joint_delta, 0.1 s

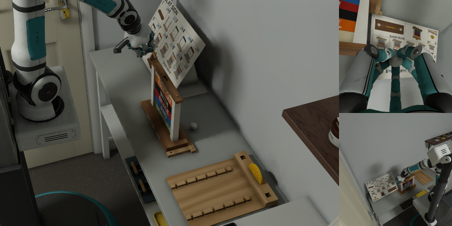R joints -25 -1 133 18 21 -49, 483 231 278, 38 30 -87, 43 78 46, 20, tips 0 -18 146, 17 -5 146, 11 14 146, -11 15 146, -17 -5 146. Torso joints 667. Base. Camera 55 -1212 1360, 26 68 -69, 95 -32 4

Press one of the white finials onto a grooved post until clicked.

R549443524490521506485t500524483i467511473m477473474r521471473l533510474 B500500500
